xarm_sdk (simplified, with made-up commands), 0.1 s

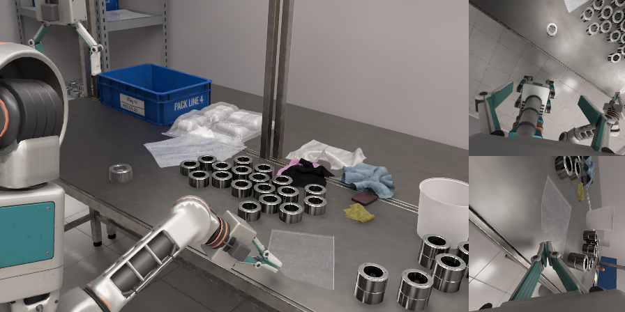R 411 -609 36, 54 -54 -64, 46 -45 77, 2. L 492 -55 402, 1 0 -100, 0 -100 0, 144. Camera -500 -798 712, 87 28 -41, 31 -95 3
right.set_servo_cartesian([411.3, -609.4, 36.1, 129.9, 0.1, 45.3])
right.set_gripper_position(9)
left.set_servo_cartesian([491.9, -54.6, 401.6, 179.9, -0.3, 0.0])
left.set_gripper_position(850)

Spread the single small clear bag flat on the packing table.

right.set_servo_cartesian([407.8, -607.3, 30.7, 129.9, 0.1, 45.3])
right.set_gripper_position(0)
left.set_servo_cartesian([491.9, -54.9, 401.6, 179.9, -0.3, 0.0])
